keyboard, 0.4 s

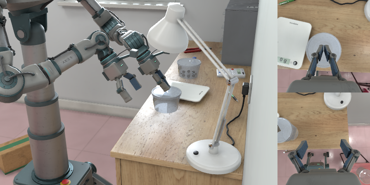R -25 487 1071, 56 81 -18, -30 -1 -95, 96. L 97 535 1247, 57 81 -17, -29 1 -96, 12. Camera 848, -1 41 91, 100 2 0

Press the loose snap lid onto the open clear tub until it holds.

L> a27 r50 w29 z66
